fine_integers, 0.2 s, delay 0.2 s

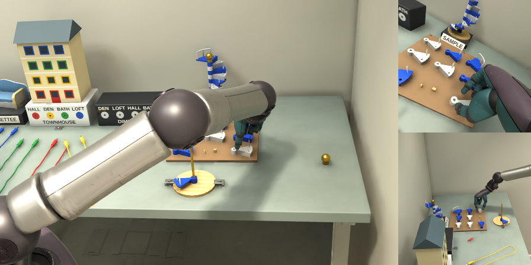R 695 135 848, -12 22 -97, 71 70 7, 10, tips 15 29 124, 15 65 125, 6 43 74, -10 40 66, -22 39 59. Base. Camera -50 -759 1549, 50 71 -50, 79 -61 -8
69500,13508,84837,-11198,-27159,-2345,998,1512,2913,12398,1544,6482,12535,625,4341,7370,-992,4014,6613,-2174,3897,5925,0,0,0

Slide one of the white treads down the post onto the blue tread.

69514,13539,82403,-11079,-27160,-2209,615,1512,3213,12347,1544,6082,12485,661,4343,7368,-992,4014,6464,-2120,3971,5847,-3,7,0
